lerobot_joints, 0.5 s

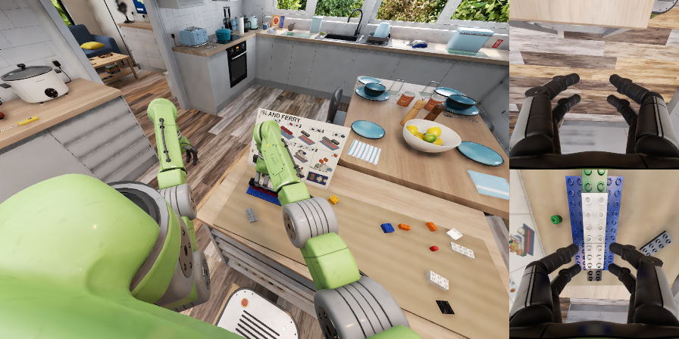R joints -42 51 26 23 134 127 -8, 533 213 90, 0 -1 -100, -100 -9 0, 44, tips 18 -30 147, 18 30 147, -18 30 147, -18 -30 147. L joints 46 1 91 24 67 -156 24, 405 529 146, 0 0 -100, -100 -4 0, 43, tips 18 30 146, 18 -29 146, -18 -30 146, -18 30 147. Torso joints 719. Base. Camera 103 40 684, 59 31 -75, 46 -89 0
{"right_j1.pos": -42.4, "right_j2.pos": 51.4, "right_j3.pos": 26.3, "right_j4.pos": 23.3, "right_j5.pos": 134.5, "right_j6.pos": 126.8, "right_j7.pos": -8.0, "right_grip.pos": 35, "right_thumb_x.pos": 18.1, "right_thumb_y.pos": -29.6, "right_thumb_z.pos": 146.8, "right_index_x.pos": 18.4, "right_index_y.pos": 30.1, "right_index_z.pos": 146.8, "right_middle_x.pos": -18.4, "right_middle_y.pos": 30.1, "right_middle_z.pos": 146.7, "right_ring_x.pos": -18.4, "right_ring_y.pos": -29.6, "right_ring_z.pos": 146.6, "left_j1.pos": 45.6, "left_j2.pos": 1.4, "left_j3.pos": 90.7, "left_j4.pos": 23.7, "left_j5.pos": 67.0, "left_j6.pos": -155.9, "left_j7.pos": 23.8, "left_grip.pos": 34, "left_thumb_x.pos": 18.3, "left_thumb_y.pos": 29.7, "left_thumb_z.pos": 146.4, "left_index_x.pos": 18.4, "left_index_y.pos": -29.4, "left_index_z.pos": 146.1, "left_middle_x.pos": -18.4, "left_middle_y.pos": -29.5, "left_middle_z.pos": 146.2, "left_ring_x.pos": -18.4, "left_ring_y.pos": 29.7, "left_ring_z.pos": 146.5, "t1.pos": 719.0, "forward.pos": 0.0, "left.pos": 0.0, "turn_left.pos": 0.0}

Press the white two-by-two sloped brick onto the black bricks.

{"right_j1.pos": -42.2, "right_j2.pos": 52.4, "right_j3.pos": 28.9, "right_j4.pos": 21.8, "right_j5.pos": 132.7, "right_j6.pos": 130.3, "right_j7.pos": -10.3, "right_grip.pos": 34, "right_thumb_x.pos": 18.0, "right_thumb_y.pos": -29.6, "right_thumb_z.pos": 146.8, "right_index_x.pos": 18.4, "right_index_y.pos": 29.8, "right_index_z.pos": 146.7, "right_middle_x.pos": -18.4, "right_middle_y.pos": 30.0, "right_middle_z.pos": 146.8, "right_ring_x.pos": -18.4, "right_ring_y.pos": -29.7, "right_ring_z.pos": 146.6, "left_j1.pos": 45.6, "left_j2.pos": 1.4, "left_j3.pos": 90.6, "left_j4.pos": 23.7, "left_j5.pos": 67.0, "left_j6.pos": -155.9, "left_j7.pos": 23.8, "left_grip.pos": 35, "left_thumb_x.pos": 18.3, "left_thumb_y.pos": 29.9, "left_thumb_z.pos": 146.4, "left_index_x.pos": 18.4, "left_index_y.pos": -29.7, "left_index_z.pos": 146.1, "left_middle_x.pos": -18.4, "left_middle_y.pos": -28.8, "left_middle_z.pos": 146.1, "left_ring_x.pos": -18.4, "left_ring_y.pos": 30.2, "left_ring_z.pos": 146.4, "t1.pos": 719.0, "forward.pos": 0.0, "left.pos": 0.1, "turn_left.pos": 0.0}
